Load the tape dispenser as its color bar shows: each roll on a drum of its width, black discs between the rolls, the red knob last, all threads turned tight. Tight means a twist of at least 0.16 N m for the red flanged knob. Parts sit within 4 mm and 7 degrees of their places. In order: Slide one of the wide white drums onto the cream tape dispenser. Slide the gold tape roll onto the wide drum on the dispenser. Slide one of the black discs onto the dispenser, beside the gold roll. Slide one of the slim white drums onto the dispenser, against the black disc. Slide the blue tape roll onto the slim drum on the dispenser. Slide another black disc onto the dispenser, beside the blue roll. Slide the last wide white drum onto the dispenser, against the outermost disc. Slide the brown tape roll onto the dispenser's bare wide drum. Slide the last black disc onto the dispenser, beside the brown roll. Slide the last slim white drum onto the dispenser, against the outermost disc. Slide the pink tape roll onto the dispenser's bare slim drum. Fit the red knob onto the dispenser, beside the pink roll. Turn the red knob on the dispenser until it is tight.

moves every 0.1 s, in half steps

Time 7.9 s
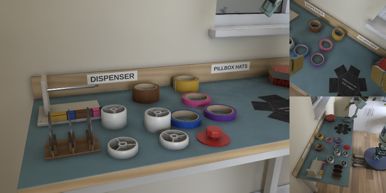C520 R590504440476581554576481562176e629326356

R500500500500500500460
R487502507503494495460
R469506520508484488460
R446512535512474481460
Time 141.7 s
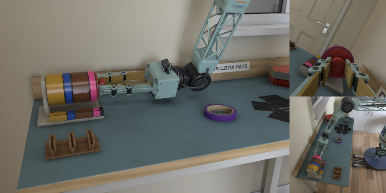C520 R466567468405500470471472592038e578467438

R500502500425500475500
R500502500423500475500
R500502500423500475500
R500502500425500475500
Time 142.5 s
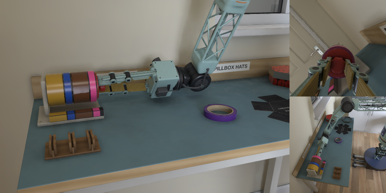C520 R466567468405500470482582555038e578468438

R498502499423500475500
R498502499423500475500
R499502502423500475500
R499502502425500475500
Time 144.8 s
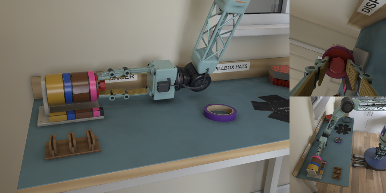C520 R466567468404500470492596525051e578467437

R498500499575500525500
R500500500578500524500
R500500500578500524500
R500500500575498525500
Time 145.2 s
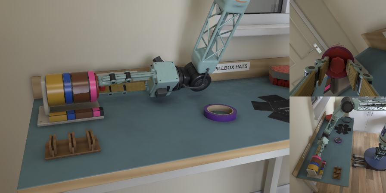C520 R466567468404500470477563574051e578467437

R500500500575498525500
R500500500577500525500
R501500498577500525500
R500502500575500525500
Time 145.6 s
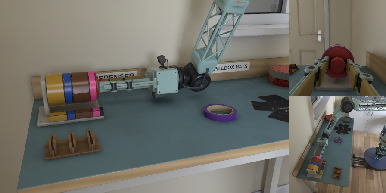C520 R466567468405500470470506595051e578468437

R500500500575500525500
R500500500575500525500
R500500500576500523500
R500500500578500524500
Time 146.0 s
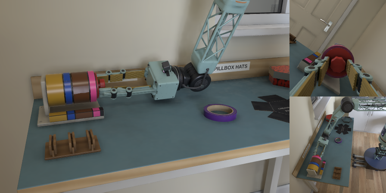C520 R466567468405500470475447581051e578468437

R500498500577500525500
R500500500575500525500
R500500500575500525500
R500500500577500525500
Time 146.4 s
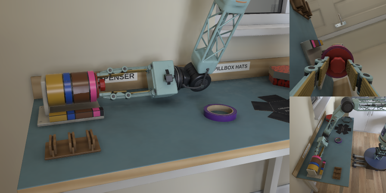C520 R466567468404500470489408536051e578468437

R500502500575500525500
R500500500576500523500
R500500500576500523500
R500500500573500524500
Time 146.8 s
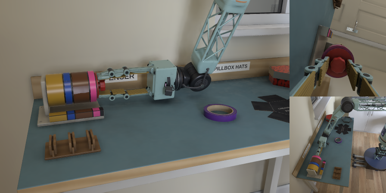C520 R466567468404500470506402479051e578467437

R500500500550500516500
hold
hold
R500500500498500499483
hold
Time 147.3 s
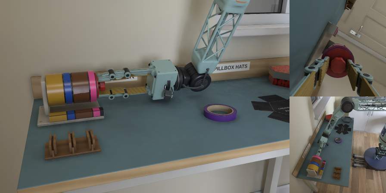C520 R466567468404500470511407464051e578467437

hold
hold
hold
hold
R500502500498500499500
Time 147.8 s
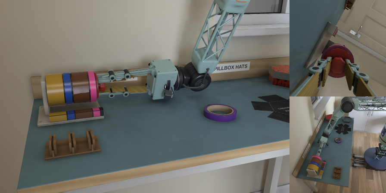C520 R466567468404500470511407464038e578467437

R500502500475500492500
R500502500442500482500
R500502500425500475500
R500502500423500475500
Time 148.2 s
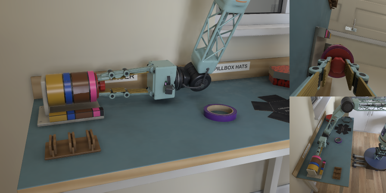C520 R466567468404500470500400500038e578467437

R500502500423500475500
R500502500423500475500
R500502500423500475500
R500502500423500475500
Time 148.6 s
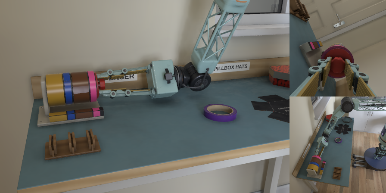C520 R466567468405500470483419555038e578467437

R500502500423500475500
R500502500423500475500
R500502500423500475500
R500502500425500475500
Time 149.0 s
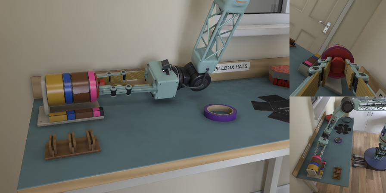C520 R466567468405500470472467590038e578467437

R500502500423500475500
R500502500423500475500
R500502500423500475500
R500502500423500475500
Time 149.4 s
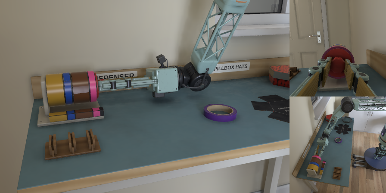C520 R466567468405500470471528591038e578468437

R500502500423500475500
R499502502423500475500
R499502502423500475500
R499502502423500475500
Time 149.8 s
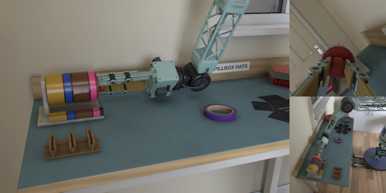C520 R466567468405500470481579559038e578468437

R499502502423502475500
R499502502423502475500
R499502502423500475500
R499502502423500475500
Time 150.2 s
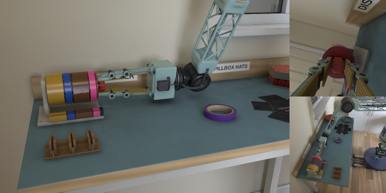C520 R466567468405500470499600504038e578468437

R499502502425500475500
R499502502450502484500
R499502502481502493500
hold
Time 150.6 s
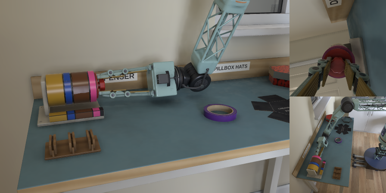C520 R466567468405500470510594467038e578468437

hold
R500500500500500500500
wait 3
R500500500500500500513
hold
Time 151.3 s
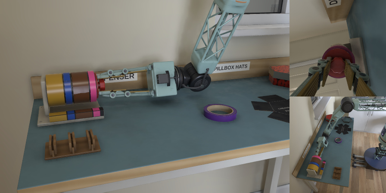C520 R466567468405500470510594467039e578467437

hold
hold
R500500500508500502500
R499502502537500512500
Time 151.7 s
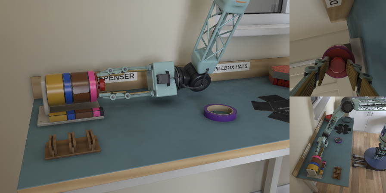C520 R466567468405500470510595469051e578467437

R499502502563500521500
R500502500575500525500
R500500500576500523500
R500500500576500523500
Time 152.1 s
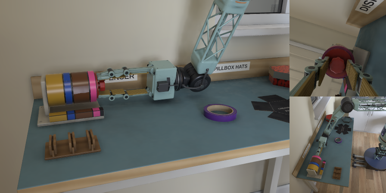C520 R466567468405500470493597522051e578468437

R500500500575500525500
R500500500575500525500
R500500500575500525500
R500498500575500525500
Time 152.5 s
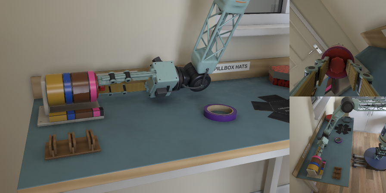C520 R466567468404500470478566572051e578468437

R500500500575500525500
R500500500575500525500
R500500500576500523500
R500500500576500523500
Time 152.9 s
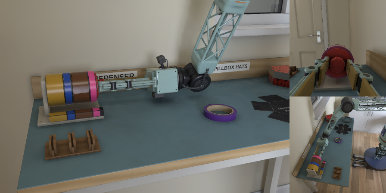C520 R466567468404500471471511595051e578467437

R501500498575498525500
R500502500575498525500
R500500500575500525500
R500498500575500525500
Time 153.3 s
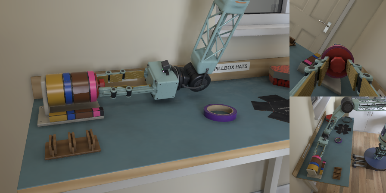C520 R466567468405500470474452583051e578468437

R500500500575500525500
R500500500575500525500
R500500500575500525500
R500500500575500525500
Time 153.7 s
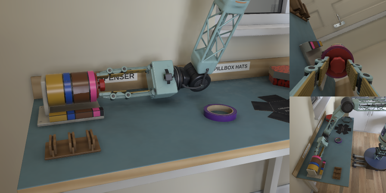C520 R466567468405500470487410542051e578468437

R500500500576500523500
R500500500576500523500
R500500500573500524500
R500502500550500516500
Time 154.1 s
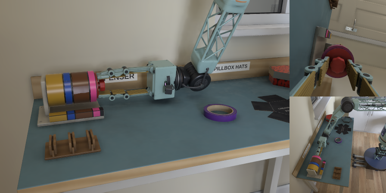C520 R466567468405500470504401485051e578467437

hold
R500498500502500501500
R500500500500500500484
hold
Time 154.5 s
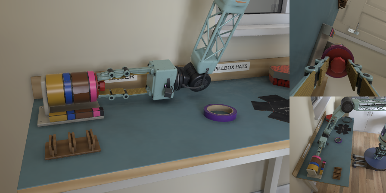C520 R466567468405500470507403476051e578468437

hold
hold
hold
hold
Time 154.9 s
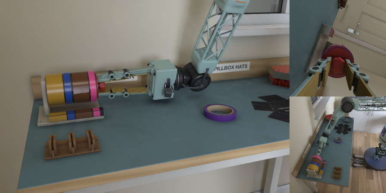C520 R466567468405500470507403476038e578467437

R500502500496500498496
R500502500473500491500
R500502500442500482500
R500502500427500476500
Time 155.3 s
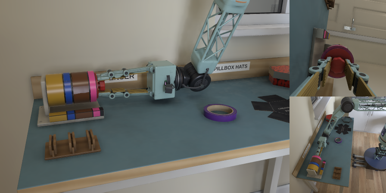C520 R466567468405500470498400505038e578468437

R500502500423500475500
R500502500423500475500
R500502500425500475500
R500502500425500475500
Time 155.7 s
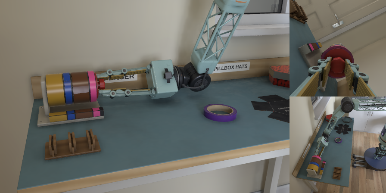C520 R466567468405500470482422559038e578467437

R500502500423500475500
R500502500423500475500
R500502500425500475500
R500502500425500475500
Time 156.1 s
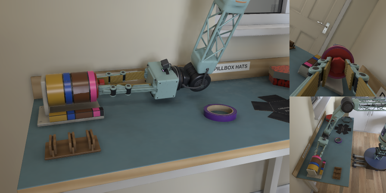C520 R466567468405500470471472592038e578468437

R500502500423500475500
R500502500423500475500
R499502502423500475500
R499502502425500475500
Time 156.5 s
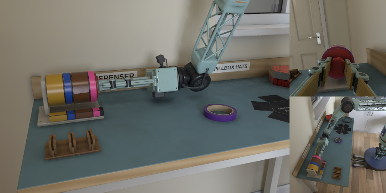C520 R466567468405500470472532590038e578468437

R500502500425500475500
R500502500423500475500
R499502502423500475500
R499502502423500475500
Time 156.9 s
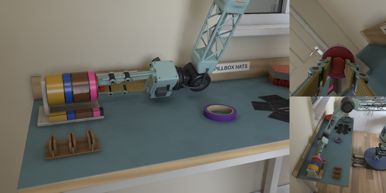C520 R466567468405500470482581556038e578468437

R499502502423500475500
R499502502425500475500
R499502502425500475500
R499502502423502475500
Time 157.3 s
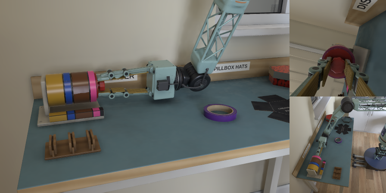C520 R466567468405500470499600502038e578468437

R499502502421502474500
R498502499438500480500
R500502500470500489500
hold
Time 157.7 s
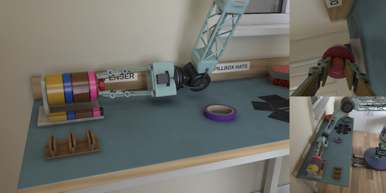C520 R466567468404500470510594468038e578468437

hold
R500502500498500499524
hold
hold
hold
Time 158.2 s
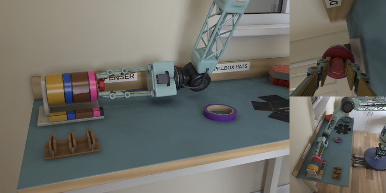C520 R466567468404500471510594468048e578467437

hold
hold
R502500501
R520500505
